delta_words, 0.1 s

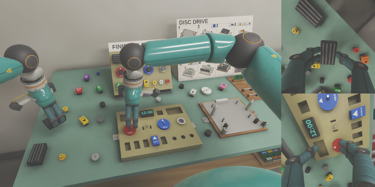R -20 452 384, -1 100 -3, -6 -3 -100, 55, tips 0 -33 145, 12 38 150, -12 39 150. L -298 450 370, 0 100 1, -74 0 67, 35, tips 0 27 145, 12 -25 147, -12 -26 147. Base. Camera 1319, 1 67 74, 100 -1 0

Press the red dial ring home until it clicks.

R right 37 up 11 away 25 tipaway 1 cw 4 close 5t500501500i500494497m500495498 L right 58 up 9 away 9 cw 8 close 15t500489497i500509498m500506498 B500500500
